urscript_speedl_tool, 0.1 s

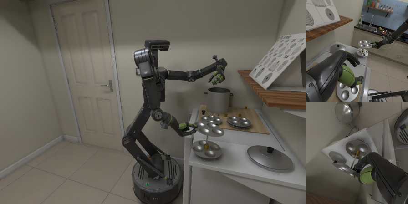R 212 420 734, 100 -9 3, 9 100 4, 0, tips 14 40 124, 23 52 125, 6 52 124, -11 43 56, -22 42 51. L 441 270 1163, -71 68 -18, -24 1 97, 38, tips 15 -20 124, 23 -73 125, 6 -73 125, -10 -40 66, -21 -39 59. Base. Camera 1450, -1 34 94, 100 4 0

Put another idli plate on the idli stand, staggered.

speedl(in_tool([0.003, 0.027, 0.000, 0.00, 0.00, 0.00]), a=5) # right
rq_move(255) # right
set_thumb([0.000, 0.000, 0.000]) # right
set_index([0.000, 0.000, 0.000]) # right
set_middle([0.000, 0.000, 0.000]) # right
set_ring([0.000, 0.000, 0.000]) # right
set_little([0.000, 0.000, 0.000]) # right
speedl(in_tool([0.000, 0.000, 0.000, 0.00, 0.00, 0.00]), a=5) # left
rq_move(152) # left
set_thumb([0.000, 0.000, 0.000]) # left
set_index([0.000, 0.000, 0.000]) # left
set_middle([0.000, 0.000, 0.000]) # left
set_ring([0.000, 0.000, 0.000]) # left
set_little([0.000, 0.000, 0.000]) # left
set_base([0.000, 0.000, 0.00])
